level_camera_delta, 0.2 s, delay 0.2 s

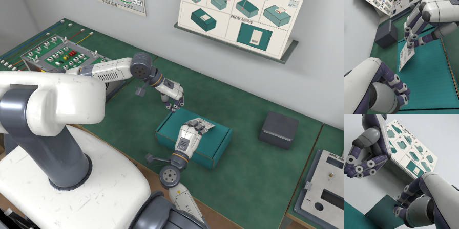R 50 768 584, 48 42 77, 14 -90 41, 0, tips 16 41 123, 21 53 125, 4 51 126, -12 46 121, -28 49 109. L -33 768 670, 0 100 0, -98 0 18, 0, tips 14 -39 124, 21 -48 125, 4 -50 125, -12 -51 121, -27 -53 110. Base. Camera 913, -4 77 64, 100 5 0

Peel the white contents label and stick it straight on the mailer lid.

R491525487499500500500t501512495i499492497m500494497r500500500l500500500 L578528486502523508500t500496499i500499500m500500500l500499500 B500500500
